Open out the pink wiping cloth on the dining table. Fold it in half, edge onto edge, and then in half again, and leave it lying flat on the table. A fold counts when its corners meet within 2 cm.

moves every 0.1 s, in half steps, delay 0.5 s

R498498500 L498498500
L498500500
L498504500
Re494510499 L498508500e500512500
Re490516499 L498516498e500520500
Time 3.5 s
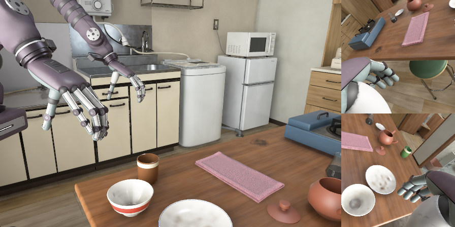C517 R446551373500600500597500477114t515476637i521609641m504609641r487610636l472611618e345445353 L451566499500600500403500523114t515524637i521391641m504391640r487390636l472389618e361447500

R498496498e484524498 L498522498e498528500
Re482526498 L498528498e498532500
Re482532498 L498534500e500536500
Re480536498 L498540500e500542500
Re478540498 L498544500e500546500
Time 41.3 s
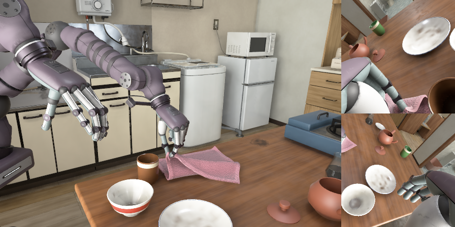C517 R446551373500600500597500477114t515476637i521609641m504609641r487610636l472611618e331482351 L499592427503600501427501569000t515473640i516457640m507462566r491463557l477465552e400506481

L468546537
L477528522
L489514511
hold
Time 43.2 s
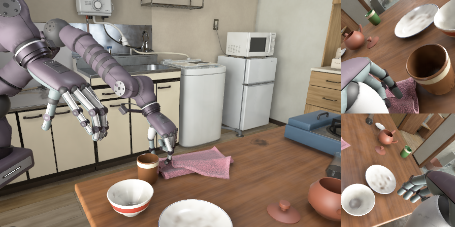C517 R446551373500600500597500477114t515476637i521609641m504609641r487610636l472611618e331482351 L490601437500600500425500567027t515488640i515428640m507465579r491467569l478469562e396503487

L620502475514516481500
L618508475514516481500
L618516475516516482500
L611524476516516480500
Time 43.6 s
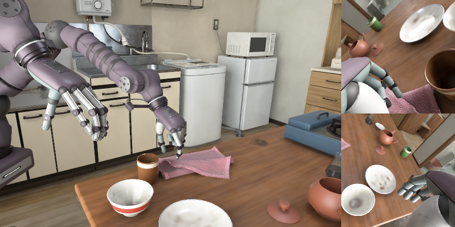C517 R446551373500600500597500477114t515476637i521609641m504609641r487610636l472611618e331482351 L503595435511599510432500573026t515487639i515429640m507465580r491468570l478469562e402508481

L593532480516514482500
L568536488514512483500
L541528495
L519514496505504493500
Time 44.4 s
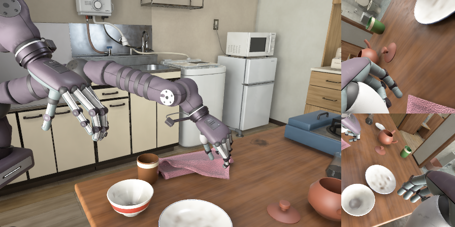C517 R446551373500600500597500477114t515476637i521609641m504609641r487610636l472611618e331482351 L539601428531592523445498584026t515487639i515429640m507464580r491468570l478469562e421540463

L500528500
L498536502498502498500
L498532500
L498520500
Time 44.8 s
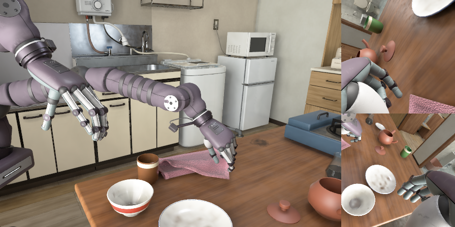C517 R446551373500600500597500477114t515476637i521609641m504609641r487610636l472611618e331482351 L540602428533591523446498584026t515487639i515429640m507464580r491468570l478469562e421541462

L498508500
hold
Lt500495500i500504500m500500498r500500499l500500499
Lt500491499i500508498m500500496r500500496l500499497
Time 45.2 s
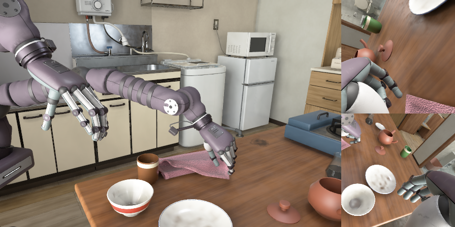C517 R446551373500600500597500477114t515476637i521609641m504609641r487610636l472611618e331482351 L541605428534591523447499585026t515487639i515429640m507464580r491468570l478469562e422542463

Li501509498
Lt501488498i501512497m500500496r500500496l500499497
L496500504498500500500t502480496i502519494m500500496r500499496l500499497
L493500505t502474493i502523491m500500496l500499497
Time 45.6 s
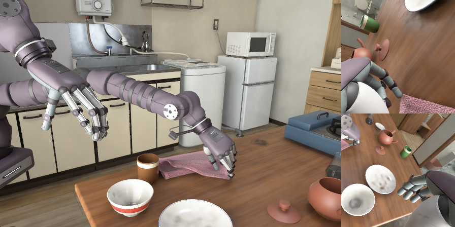C517 R446551373500600500597500477114t515476637i521609641m504609641r487610636l472611618e331482351 L541608428534591522447499585026t515487639i515429640m507464580r491468570l478469562e422543463

L493498509t502478493i502519492m500500496r500499497l500499497
L491498507t502481494i502517493m500500496r500499497l500499497
L493498507t502481494i503518493m500500496r500499497l500499497
L493498507t502480493i503519492m500499496r500499497l500499497
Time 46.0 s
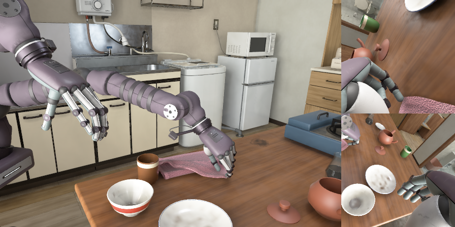C517 R446551373500600500597500477114t515476637i521609641m504609641r487610636l472611618e331482351 L541608428534591522447499585011t515478638i516439638m507464576r491468566l478467559e422543463

L493498507t501478492i501520491r500499497
L493498509m500499498r500499498l500499499
L493500507i493514493m500499499r500498499
L493498509t504478492i497519491
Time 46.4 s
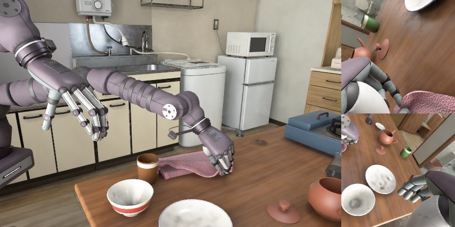C517 R446551373500600500597500477114t515476637i521609641m504609641r487610636l472611618e331482351 L540608429534591522447500585000t516466637i516449636m507464570r491466562l477466555e421541465

L493498507i498520490
L493498507
L493498507t507476491i500521489
L493498507t507476491
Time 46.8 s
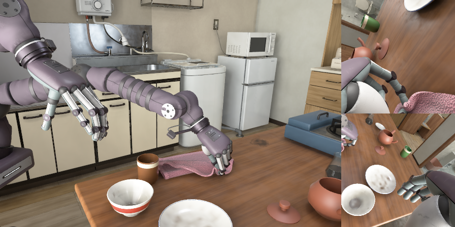C517 R446551373500600500597500477114t515476637i521609641m504609641r487610636l472611618e331482351 L539608430534591521447500585000t513465637i522452637m507463566r491465558l477465552e421540467

Li501522489
L497492506t509475491
L498476514t509474490i504523488
L499456526498500500500
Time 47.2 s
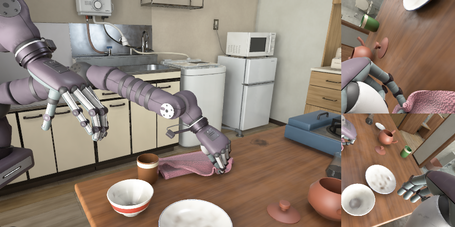C517 R446551373500600500597500477114t515476637i521609641m504609641r487610636l472611618e331482351 L538608431534591522447500585000t511465638i519452637m507463566r491463558l477465552e421538468

L499438542494500499500
L500430552492500501500t509473490
L499430562488498501500i504523488
L496440570488498503500
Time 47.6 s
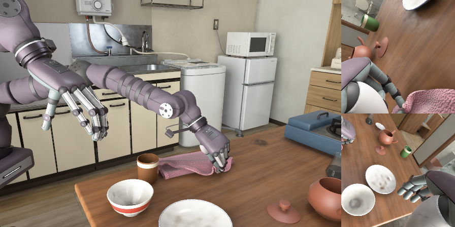C517 R446551373500600500597500477114t515476637i521609641m504609641r487610636l472611618e331482351 L538608432534591522447500585000t509466638i517452638m507463566r491463558l477465552e420537469

L496456574486496502500
L497474566488498503500t509472489i504524487
L499486546490498501500
hold
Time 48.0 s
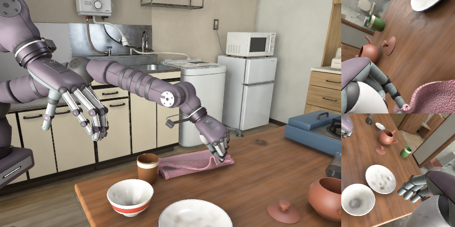C517 R446551373500600500597500477114t515476637i521609641m504609641r487610636l472611618e331482351 L538600438534592519447502585000t508466638i516452638m507463566r491463558l477465552e419534473

hold
hold
hold
hold
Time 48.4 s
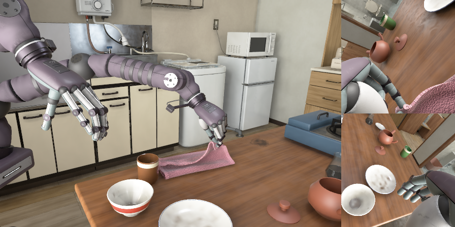C517 R446551373500600500597500477114t515476637i521609641m504609641r487610636l472611618e331482351 L538593449533593513446507584000t508466638i516452638m507463566r491463558l477465552e418532481

hold
hold
L504512519498500500500
L508528539494500501500
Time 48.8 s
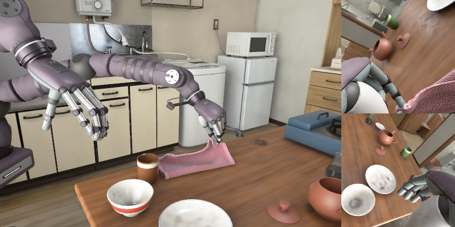C517 R446551373500600500597500477114t515476637i521609641m504609641r487610636l472611618e331482351 L538592452533594511446509583000t509466638i516452638m507463566r491463558l477465552e417533483

L512550556490500501500
L509560559490500501500
L506558551492500499500
L503548541
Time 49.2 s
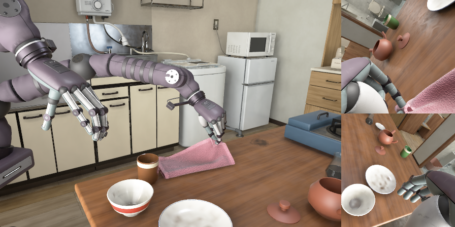C517 R446551373500600500597500477114t515476637i521609641m504609641r487610636l472611618e331482351 L538592452533594511445509583000t509466638i516452638m507463566r491463558l477465552e417533483

L501530524
hold
hold
hold
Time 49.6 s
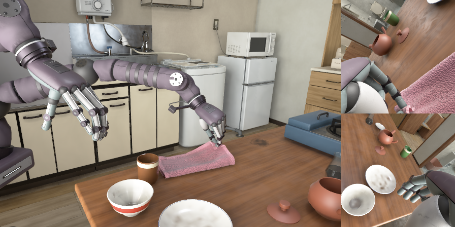C517 R446551373500600500597500477114t515476637i521609641m504609641r487610636l472611618e331482351 L540599458532594507445512583000t509466638i516452638m507463566r491463558l477465552e419539487

hold
L498494500t509476491i503520489m500500501r500501501
L498490500t507494498i500504497m500500502r500503505l500502504
L498484500t506514501i499484501m500501507r500501507l500502505
